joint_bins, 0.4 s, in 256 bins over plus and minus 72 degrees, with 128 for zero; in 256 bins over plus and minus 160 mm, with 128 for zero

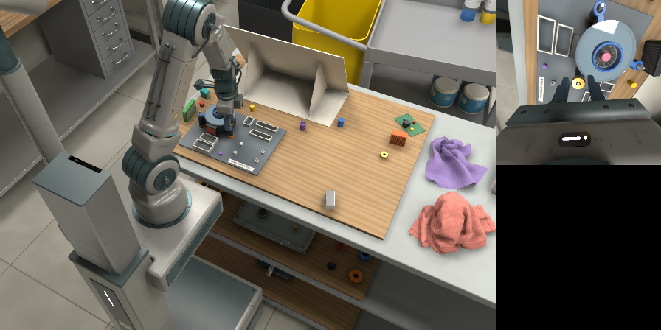R joints 18 24 21 130 -19 29 -92, 438 6 92, 0 0 -100, 94 34 0, 36. Torso joints 524. Base. Camera -474 -606 1180, 55 33 -77, 48 -88 -3

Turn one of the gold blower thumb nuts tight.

128 128 128 128 128 128 128 22 128 128 128 128
